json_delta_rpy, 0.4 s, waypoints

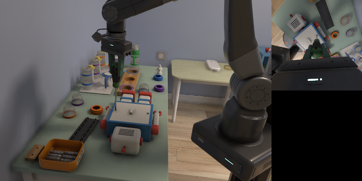R 384 -346 249, 0 0 -100, 35 -94 0, 31. Base. Camera 776 386 585, -49 -75 -45, -85 53 4

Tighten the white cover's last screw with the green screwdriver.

{"arm": {"position": {"x": 0.0, "y": 2.8, "z": -5.4}, "rotation": {"roll": -0.1, "pitch": -0.1, "yaw": -42.5}, "grip": 0.19}, "base": {"forward": -0.2, "left": -0.1, "turn_left": 0.0}}
